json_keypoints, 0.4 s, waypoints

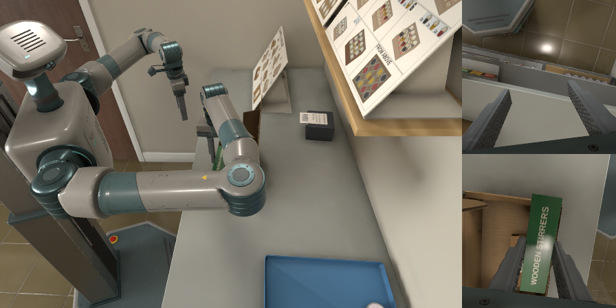R 498 -61 120, -1 -1 -100, -91 42 0, 38. L 420 259 137, 0 0 -100, -1 100 0, 85. Base. Camera 352 -789 845, 18 70 -69, 95 -29 -5
{"right": {"points": [498.7, -59.4, 240.4, 523.9, -73.0, 120.3, 471.3, -48.5, 120.5]}, "left": {"points": [419.8, 259.3, 256.8, 419.2, 311.8, 136.8, 420.0, 206.9, 136.8]}, "base": [0.0, 0.0, 0.000]}

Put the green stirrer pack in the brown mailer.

{"right": {"points": [546.6, -7.1, 237.3, 568.9, -17.9, 117.4, 524.9, 2.7, 117.2]}, "left": {"points": [419.8, 259.7, 256.7, 419.1, 312.0, 136.7, 419.9, 207.2, 136.8]}}
